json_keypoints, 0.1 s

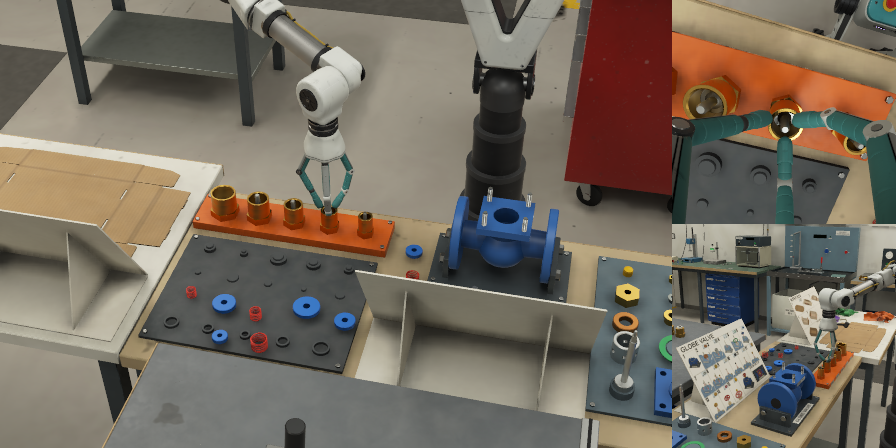R 383 -322 74, -3 1 -100, 27 96 1, 21, tips 0 -20 199, 14 8 199, -13 8 198. Base. Camera 2001 115 1445, -74 -19 -65, -24 97 -2
{"arm": {"points": [386.6, -323.6, 194.4, 377.8, -341.5, 74.3, 388.6, -302.2, 74.6], "thumb": [0.0, -19.6, 199.3], "index": [13.5, 8.2, 199.1], "middle": [-12.5, 8.3, 198.0]}, "base": [0.0, 0.0, 0.000]}

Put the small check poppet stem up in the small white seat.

{"arm": {"points": [387.4, -323.3, 197.1, 377.9, -343.5, 77.0, 390.1, -299.5, 77.3], "thumb": [0.0, -18.4, 200.0], "index": [14.1, 8.9, 199.4], "middle": [-19.5, 11.3, 200.0]}, "base": [0.0, 0.2, 0.000]}
